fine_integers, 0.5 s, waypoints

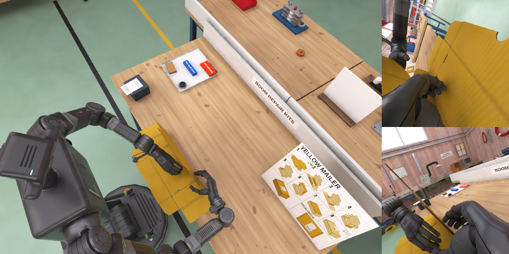R 433 -145 919, -49 78 -40, 76 60 25, 51, tips 15 14 124, 21 80 126, 4 80 125, -12 81 122, -28 83 109. L 395 8 818, 48 -3 -88, 0 100 -4, 79, tips 14 0 124, 21 -94 125, 4 -93 125, -12 -94 122, -28 -94 107. Base. Camera 243 -389 2060, 26 39 -89, 85 -53 1
43329,-14494,91891,-7457,-19356,-8193,5131,1524,1359,12422,2092,8025,12581,398,7956,12460,-1241,8126,12169,-2766,8265,10908,39479,770,81752,-150,26412,-482,7895,1415,36,12390,2118,-9385,12516,388,-9334,12523,-1244,-9394,12158,-2808,-9448,10729,0,0,0

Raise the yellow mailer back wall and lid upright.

42582,-14560,90729,-5621,-20753,-8342,5090,1521,1270,12435,2092,7824,12481,397,8056,12560,-1244,8108,12167,-2757,8327,10913,39306,932,80295,-138,26562,-227,6394,2205,-758,12586,2496,-9485,12550,392,-9354,12524,-1250,-9417,12162,-2806,-9461,10753,1,-11,-2
